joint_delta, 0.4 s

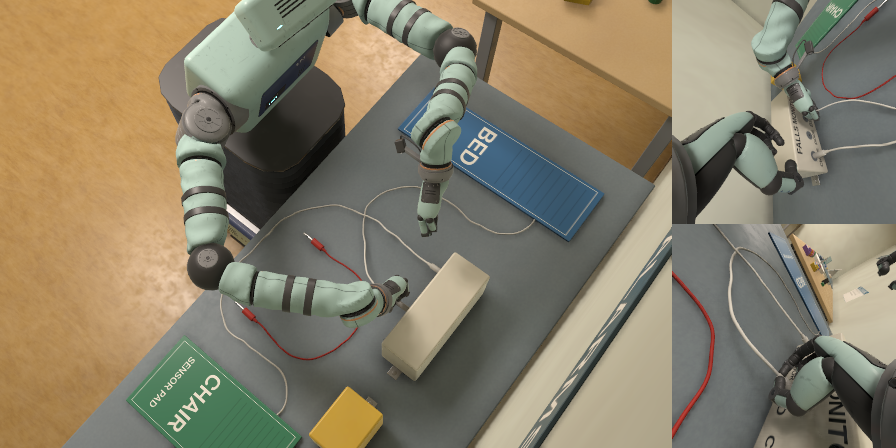R joints 89 68 -69 79 140 -69 -53, 636 -224 838, 22 -1 -97, 1 100 0, 0, tips 15 30 90, 16 44 92, 6 38 53. L joints 107 27 -51 75 99 -90 28, 611 -85 986, 18 9 -98, -45 90 0, 14, tips 14 -21 90, 14 -59 91, 5 -36 62. Torso joints 123. Base. Camera 882 -588 2280, -30 27 -92, 77 64 -6

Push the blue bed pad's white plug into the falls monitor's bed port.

R508480494458513487483500t501514492i503487489m500500500 L499498501494500501495501t500500500i500499500m500500500 B500500500
